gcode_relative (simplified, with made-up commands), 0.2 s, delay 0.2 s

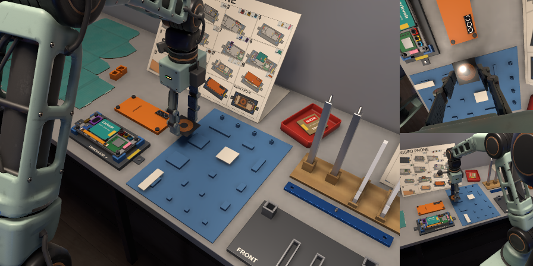R 539 -18 76, 0 1 -100, 96 -29 0, 55. Base. Camera -87 -291 671, 68 25 -68, 36 -93 1

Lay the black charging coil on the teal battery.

G91 G1 X-14.6 Y45.3 Z0.0 A0.5 B0.0 C0.0 S50.4
